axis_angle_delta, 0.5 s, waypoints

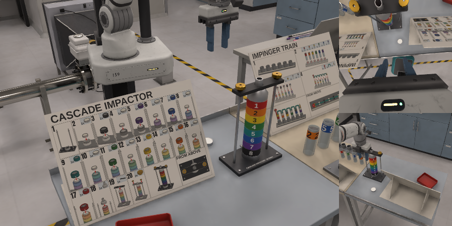R 560 226 342, 1 1 -100, 22 -97 0, 42. Base. Camera 1454 -193 683, -83 24 -51, 30 95 -3

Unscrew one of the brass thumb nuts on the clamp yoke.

position: 0.1 0.0 -0.1; rotation: -0.04 1.00 0.01 0.1
base: 9.5 0.0 0.0
